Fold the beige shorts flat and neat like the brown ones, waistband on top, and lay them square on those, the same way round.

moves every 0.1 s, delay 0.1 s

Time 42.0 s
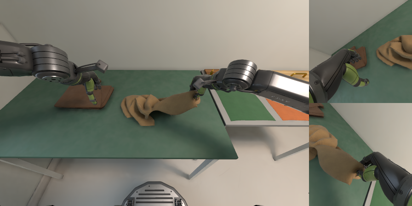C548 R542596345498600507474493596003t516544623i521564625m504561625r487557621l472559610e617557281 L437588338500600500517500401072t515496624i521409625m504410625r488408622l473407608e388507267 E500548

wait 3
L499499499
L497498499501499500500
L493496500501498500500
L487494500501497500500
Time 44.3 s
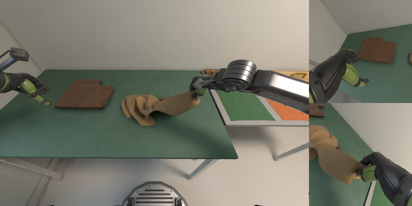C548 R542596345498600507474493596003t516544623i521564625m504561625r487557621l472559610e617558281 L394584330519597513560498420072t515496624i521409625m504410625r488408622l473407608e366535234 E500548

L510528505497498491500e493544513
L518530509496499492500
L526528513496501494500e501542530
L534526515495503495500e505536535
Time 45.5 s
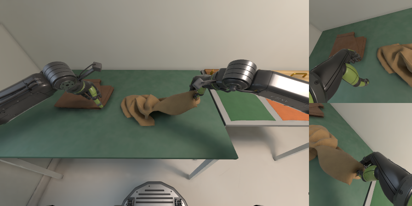C548 R542596345498600507474493596003t516544623i521564625m504561625r487557621l472559610e617557281 L435606345525597494544483412072t515496624i521409625m504410625r488408622l473407608e375568274 E500548

L527493508502506510500e519487529
L523492506503505509500e517485524
L519491505503504508500e516488520
L516491504503504508500e515490517
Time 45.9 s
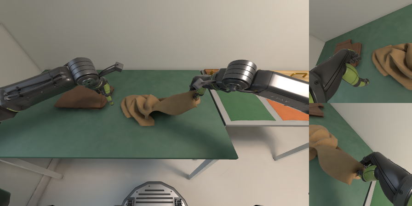C548 R542596345498600507474493596003t516544623i521564625m504561625r487557621l472559610e617557281 L446603349511599496538493408072t515496624i521409625m504410625r488408622l473407608e383563287 E500548

L512493503502503507500e513490514
L509494502502502505500e508491509
L506495501502502503500e506492506
L503497500501501502500e504495504
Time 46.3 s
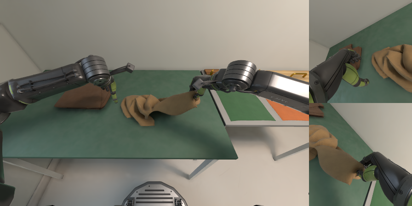C548 R542597345498600507474493596003t516544623i521564625m504561625r487557621l472559610e617558281 L450601351501600500535499406072t515496624i521409625m504410625r488408622l473407608e388559293 E500548

Le502499502
hold
hold
hold
hold
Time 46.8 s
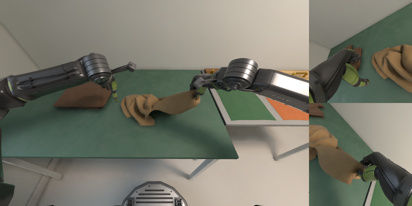C548 R542595345498600507474493596003t516544623i521564625m504561625r487557621l472559610e617557281 L451599351500600500534500406072t515496624i521409625m504410625r488408622l473407608e389556294 E500548

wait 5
L500502500
L501506501500499500500
L502510501
L503513502500499500500
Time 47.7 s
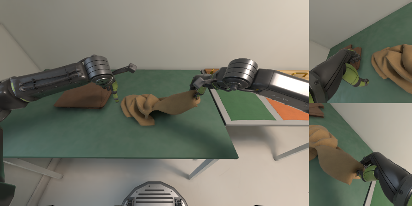C548 R542595345498600507474493596003t516544623i521564625m504561625r487557621l472559610e617557281 L451601352500600500535500406072t515496624i521409625m504410625r488408622l473407608e390557295 E500548

L504517502500498500500
L504519503501497500500
L504519503
L504518503500498500500
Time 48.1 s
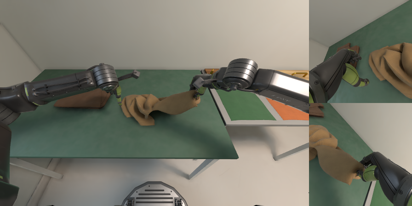C548 R542595345498600507474493596003t516544623i521564625m504561625r487557621l472559610e617557281 L453609353500600500538500407072t515496624i521409625m504410625r488408622l473407608e392561296 E500548

L503519503500498500500
L504518503500498500500
L504517502501498500500
L503515502501498500500
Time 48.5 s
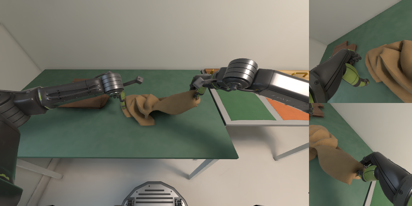C548 R542595345498600507474493596003t516544623i521564625m504561625r487557621l472559610e617557281 L455618355500600500541500409072t515496624i521409625m504410625r488408622l473407608e395565298 E500548

L502512502
L501507501500499500500
L500503500
hold
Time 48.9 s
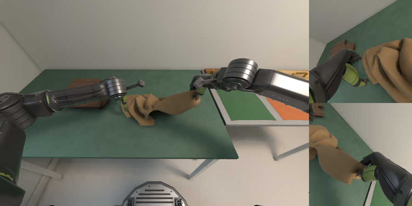C548 R542595345498600507474493596003t516544623i521564625m504561625r487557621l472559610e617557281 L455623356500600500542500409072t515496624i521409625m504410625r488408622l473407608e396568298 E500548

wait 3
L500500499
L500503499
L500505499
L500504499500499500500
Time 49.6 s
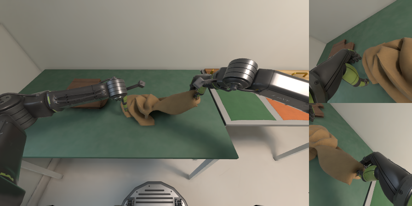C548 R542595345498600507474493596003t516544623i521564625m504561625r487557621l472559610e617557281 L455624356500600500542500409072t515496624i521409625m504410625r488408622l473407608e397569299 E500548

L500504499
L499504499
L499505500501499500500e501499500
L499505500
